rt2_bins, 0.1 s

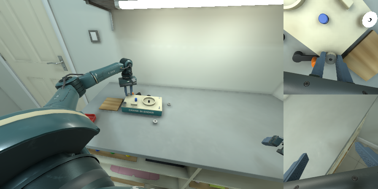R 451 -203 153, 69 -18 -70, -26 -96 -1, 110. L 484 480 68, 0 -1 -100, -84 54 0, 25. Base. Head 39 34. Camera 99 55 439, 65 52 -56, 62 -78 0

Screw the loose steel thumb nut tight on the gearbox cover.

0 128 128 128 128 128 128 0 128 128 128 129 127 82 255 128 128 128 128 128
